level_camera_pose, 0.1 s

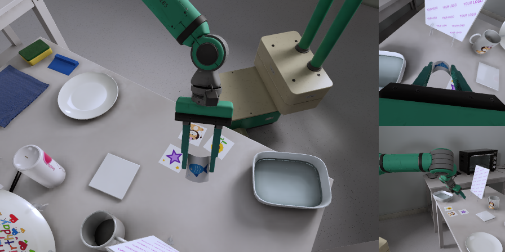R 23 614 242, -8 77 -63, -99 0 13, 57. Camera 718, 0 87 50, 100 0 0
R506653310492577437401500513057

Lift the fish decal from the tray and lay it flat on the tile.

R496653311487577437402499519057
